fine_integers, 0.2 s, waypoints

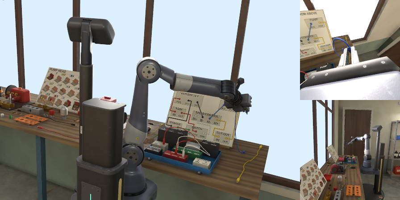R 422 -406 301, 80 -31 -51, -17 -94 31, 10. Base. Camera -979 -548 674, 88 40 -26, 43 -90 7
42162,-40608,30128,24614,-46,12994,1045,0,0,0

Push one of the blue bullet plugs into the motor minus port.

42779,-35677,26676,25170,-107,13570,0,17,-7,-2
